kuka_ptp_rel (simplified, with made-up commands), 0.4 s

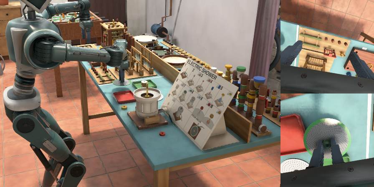R joints 79 9 -90 75 -99 86 -111, 486 12 68, -1 0 -100, 3 100 0, 17. L joints 110 71 -92 122 -76 101 -127, 360 294 253, 0 0 -100, 0 100 0, 110. Torso joints 385. Base. Camera -124 -1718 791, 35 84 -41, 92 -39 0

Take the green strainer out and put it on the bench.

R: PTP_REL {A1 -3.72, A2 -4.76, A3 -2.35, A4 -7.09, A5 -2.36, A6 -4.04, A7 -1.48}
R: GRIP(0.0)
L: PTP_REL {A1 -0.02, A2 0.10, A3 0.00, A4 0.01, A5 -0.03, A6 -0.02, A7 -0.09}
